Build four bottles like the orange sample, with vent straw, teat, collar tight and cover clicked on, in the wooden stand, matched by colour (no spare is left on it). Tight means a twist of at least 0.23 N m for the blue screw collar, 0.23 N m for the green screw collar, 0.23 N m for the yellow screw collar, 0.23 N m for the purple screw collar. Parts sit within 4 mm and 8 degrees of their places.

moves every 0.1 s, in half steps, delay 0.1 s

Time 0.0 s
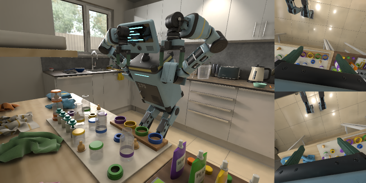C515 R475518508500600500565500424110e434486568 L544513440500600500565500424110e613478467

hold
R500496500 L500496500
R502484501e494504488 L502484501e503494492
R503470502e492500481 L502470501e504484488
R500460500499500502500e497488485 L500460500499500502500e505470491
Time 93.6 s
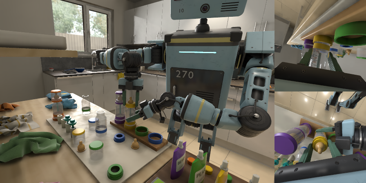C515 R494560416500600499596500471050e450505479 L492575416415550519478499402050e607556371

R500504503502608497500e500502497
R500504503502608497500
R500504503501608498500
R502504504501608498500
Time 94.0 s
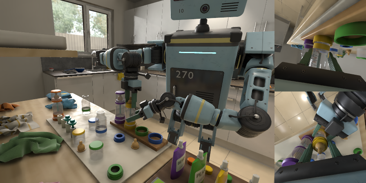C515 R494560416500600500545500411050e450506479 L492575416415550519478500402050e607556371

R500504503501610498500e502500501
R500504503501608498500
R500504503501600498500
R502504501501564498500
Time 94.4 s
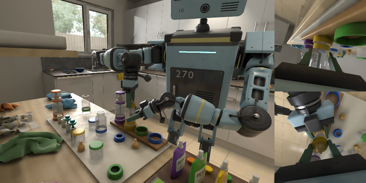C515 R494560416500600500466500406050e450506479 L492575416415550519478500402050e607556371

hold
R502502501500504500500
hold
hold
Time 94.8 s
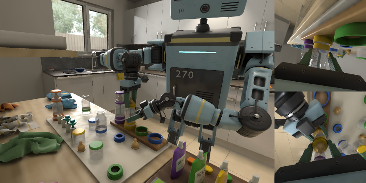C515 R494560417500600500449500414050e450507479 L493575416415550519478500402050e607556371

R500502503500500500510
R500500503500492500500
R500498500500454500500
R498498499500414500500
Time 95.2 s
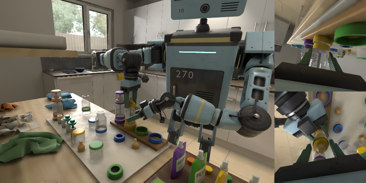C515 R494561417500600500455500411060e450507479 L492575416415550519478500402050e607556371

R500500500502398501500e499492494
R500500500502396501500
R500500500500394500500
R500500500499392502500
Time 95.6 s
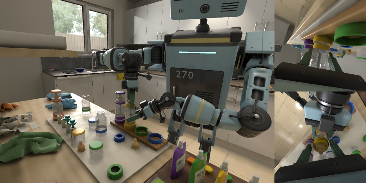C515 R494560417500600501530501404060e450506479 L492575416415550519478500402050e607556371

R500500500499392502500e500492500
R500500500500392500500
R500500500502394501500
R500500500502394501500
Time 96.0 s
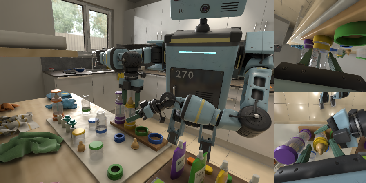C515 R494560417500600500590500456060e450505479 L492575416415550519478500402050e607556371

R500500500500394500500
R500500500500394500500e499492502
R500500500499394502500
R500500500499392502500
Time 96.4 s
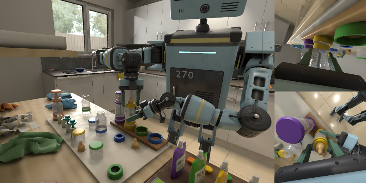C515 R494560417500600500594500535060e450505479 L492575416415550519478500402050e607556371

R500502500502394501500
R500500500502392501500
R500500500499392502500e500492500
R500500500499394502500
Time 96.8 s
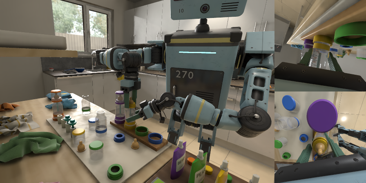C515 R494560417500600500539500592060e450505479 L492575416415550519478500402050e607556371

R500500500500394500500
R500500500500394500500
R500500500499394502500
R500500500500394503500e501492496
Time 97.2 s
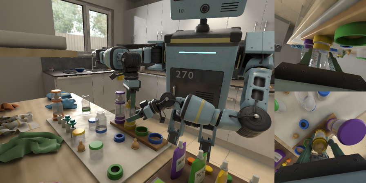C515 R494560417501600500460500592060e450504479 L492575416415550519478500402050e607556371

R500500500500392503500
R500500500500392500500
R500502500500392500500
R500500500500394500500
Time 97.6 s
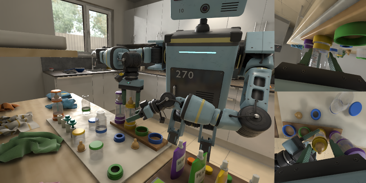C515 R494560417500600500406500534060e450503479 L492575416415550519478500402050e607556371

R500500500500394500500e499492502
R500500500499402502500
R498498499499438502500
R500500500500478500484
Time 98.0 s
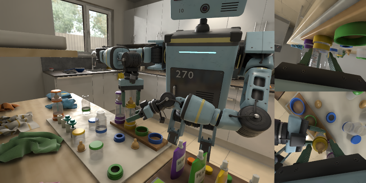C515 R494560417500600500408500461060e450502479 L492575416415550519478500402050e607556371

R500502500
R500502500500508500500
R500502500500544500500
R500502500501582498500
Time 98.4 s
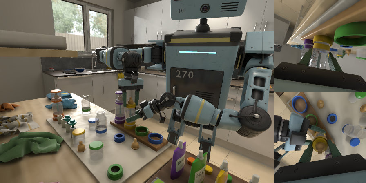C515 R494560417500600500407500463050e450502479 L492575416415550519478500402050e607556371

R500502500501598498494e500500500
R500502500500602500500
R500502500500602500500
R499502502500602500500
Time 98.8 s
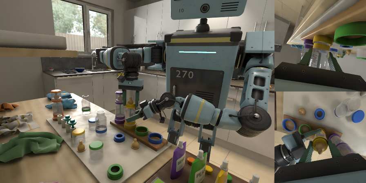C515 R494560417500600500406500535050e450503479 L492575416415550519478500402050e607556371

R499502502500602500500e499500502
R497502500501602498500
R497502500501600498500
R497504500500600500500
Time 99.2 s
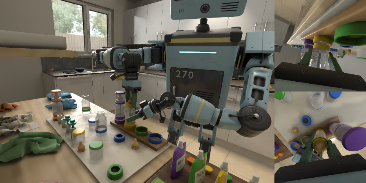C515 R494561416501600500457500590050e450503479 L492575416416550519478500402050e607556371

R499504502500602500500e500500500
R499504502500602500500
R498504503501602498500
R498504503501602498500
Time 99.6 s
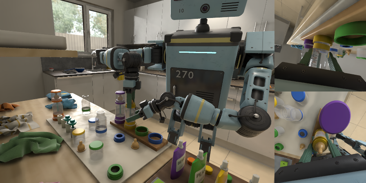C515 R494561416500600499532501595050e450504479 L492575416416550519478500402050e607556371

R498504503501602498500e500500500
R498504503503602500500
R498504503503602500500
R498504503501600498500
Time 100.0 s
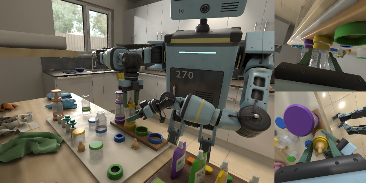C515 R494561416500600499589500546050e450505479 L492575416416550519478500402050e607556371

R499504504501602498500
R499504504501602498500e500500503
R499504504501602498500
R500504503501602498500
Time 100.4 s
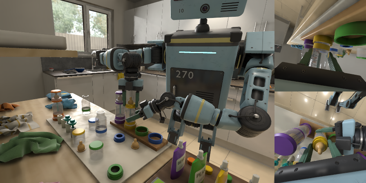C515 R494561416500600499596500471050e450506479 L492575416415550519478499402050e607556371

R499502502501600498500
R499502502501602498500e501500498 L500500500500498500500
R497502500500606500500
R497502500500598500500
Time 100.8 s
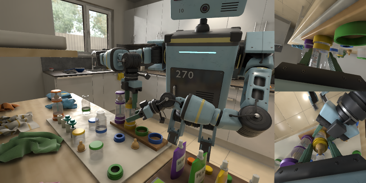C515 R494561417500600500549500413051e450506479 L492575416416550520477500403050e607556371

R500502500500560500500
R499502502500522500494
hold
hold
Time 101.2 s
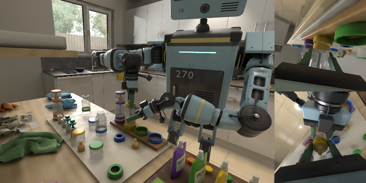C515 R494561417500600500516500401049e450507479 L492575416415550519478500403050e607556371

hold
hold
R500500500503536500500
R500500500501564498500
R499502502500546500500
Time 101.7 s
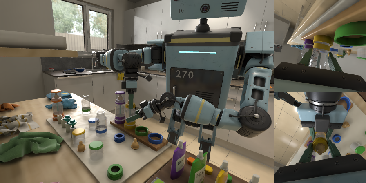C515 R494561417500600500499500400049e450507479 L492575416416550520477500403050e607556371

R499502502500518500500
hold
hold
R500500500502504501510
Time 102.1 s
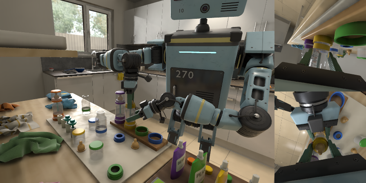C515 R494561417500600500486500401050e450508479 L492575416415550520477500403050e607556371

hold
R500500500500502500500
hold
R500492500
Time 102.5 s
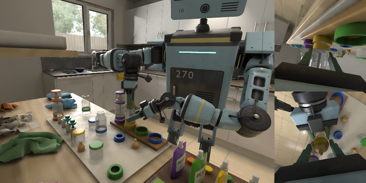C515 R494561417500600500485500401060e450508479 L492575416415550518479500402050e607556371

R498474499e498482499
R491452495
R482430491
R464428482500500500503
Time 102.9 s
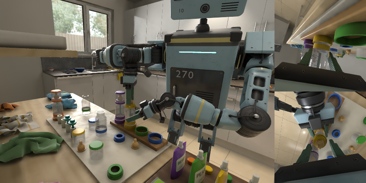C515 R493554416500600500485500401060e450504479 L492575416415550518479500402050e607556371

R444442471
R428474462
R419510457500498500500
R415534456502498501503
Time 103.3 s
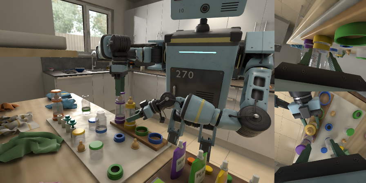C515 R480544409500600500485500401063e450500478 L492575416415550518479500402050e607556371

R418542456e502510484
R418544456e503508480
R416546455
R419552457499500502504
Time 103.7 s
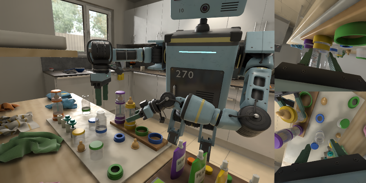C515 R461553399500600501485501401066e450502475 L492575416415550518479500402050e607556371

R424562461
R434568464499498502500
R445574470
R459564478
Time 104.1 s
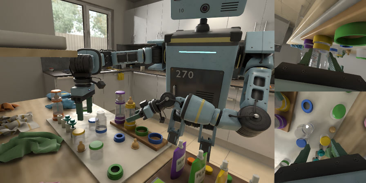C515 R446566391501600501486501401070e452507467 L492575416415550518479500402050e607556371

R471548485
R485528490
R495512496
hold
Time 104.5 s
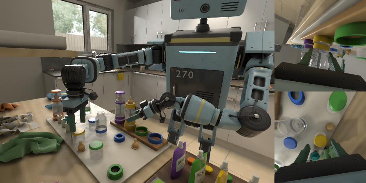C515 R440575388500600500486500401070e454512463 L492575416415550519479500402050e607556371

hold
hold
R500512500
R500524497
R501536498e502508494
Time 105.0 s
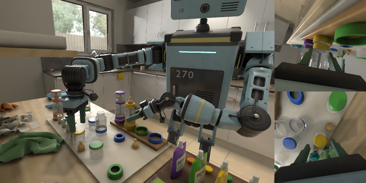C515 R440576388500600500486500401070e454512463 L492575416415550518479500402050e607556371

R500538500
R500532500
R500522500500500500470
R500512500
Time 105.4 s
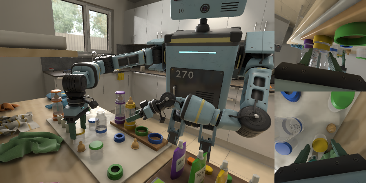C515 R440584388500600500486500401070e455515461 L492575416415550518479500402050e607556371

R500506500
hold
hold
hold
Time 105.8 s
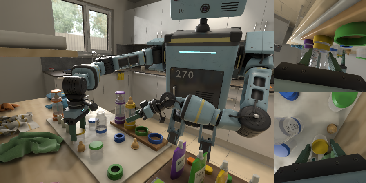C515 R440585388500600500486500401057e455516461 L492575416415550519479500402050e607556371

hold
hold
hold
R500482500500500500491
R500458500
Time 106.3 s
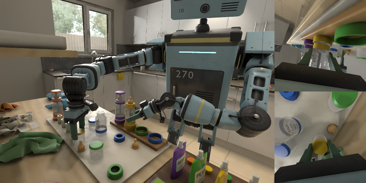C515 R440585388500600500486500401048e455516461 L492575416415550518479500402050e607556371

R500430500
R503412502
R514402508500498500500
R530404516500494500500e488456521
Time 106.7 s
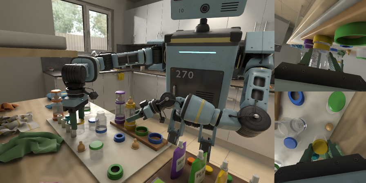C515 R441571388500600500486500401047e453510463 L492575416415550519479500402050e607556371

R552414528500490500500
R570430537501484498500
R581444543501482498500
R588454546501482498500
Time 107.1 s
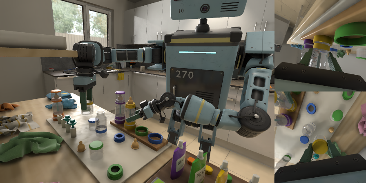C515 R451553394499600500494500400047e451503470 L492575416415550518479500402050e607557371

R590462547501480498500
R593462547501480498500
R593464547501480498500e498482516
R593468547501480498500e499480512
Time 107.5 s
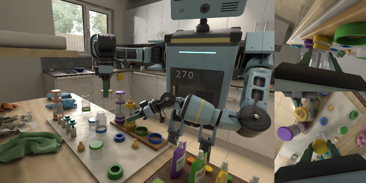C515 R471543404499600500509500400047e450500476 L492575416415550518479500402050e607557371

R591478546501482498500
R584490542501482498500
R558508530501486498500
R532520515
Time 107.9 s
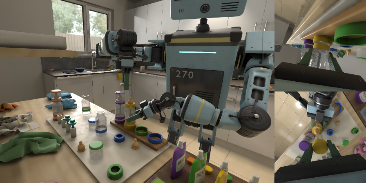C515 R490538414499600500523500403047e450497478 L492575416415550518479500402050e607556371

R513516505501498498500
R504506501
hold
hold
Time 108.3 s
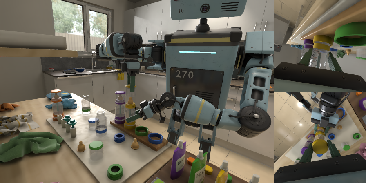C515 R494541416500600500526500403047e450498477 L492575416415550519479500402050e607556371

R500514500
R500528500
R499542502
R499548502498500499500
